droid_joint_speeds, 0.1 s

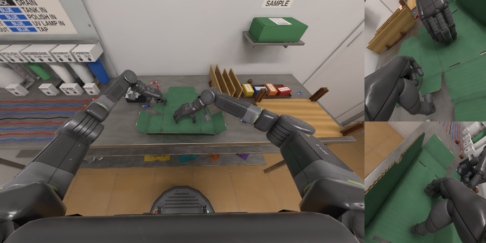R joints 63 27 -74 81 87 -56 -45, 497 -26 16, 7 0 -100, 5 100 1, 82, tips 15 -2 125, 21 95 125, 4 93 125, -12 96 121, -27 97 106. L joints 65 20 -53 45 91 -74 -71, 601 139 35, 1 -5 -100, -15 99 -5, 26, tips 17 -18 106, 16 -75 108, 6 -43 75, -10 -40 66, -22 -39 60. Torso joints 292. Base. Head -1 51. Camera 84 0 574, 59 -1 -80, -2 -100 0

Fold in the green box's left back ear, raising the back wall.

[0.00, 0.00, 0.00, -0.01, 0.00, 0.00, -0.01, 0.31, 0.000, 0.000, 0.000, 0.000, 0.000, 0.000, -0.002, 0.011, 0.001, 0.000, 0.000, 0.000, 0.000, 0.000, 0.000, 0.05, -0.10, -0.02, 0.04, -0.06, 0.02, 0.16, 0.78, 0.010, -0.017, -0.005, 0.000, 0.000, 0.000, 0.000, 0.000, 0.000, 0.000, 0.000, 0.000, 0.000, 0.000, 0.000, -0.001, 0.000, 0.000, 0.00, 0.00, 0.00]
